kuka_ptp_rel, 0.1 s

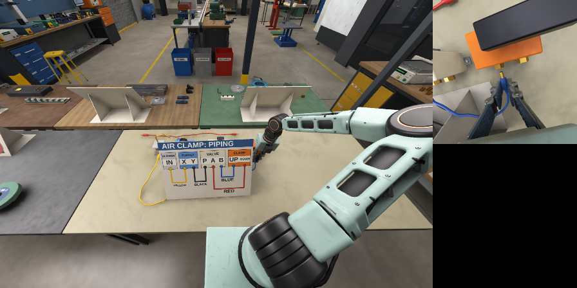R joints 63 62 62 113 -64 49 32, 472 -85 60, 5 15 -99, 1 -99 -15, 14. Torso joints 455. Base. Head 0 49. Camera -2 135 729, 66 0 -75, 0 -100 0

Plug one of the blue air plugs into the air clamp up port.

PTP_REL {A1 -0.36, A2 0.04, A3 0.14, A4 -0.53, A5 0.31, A6 0.32, A7 -0.13}
GRIP(0.0)
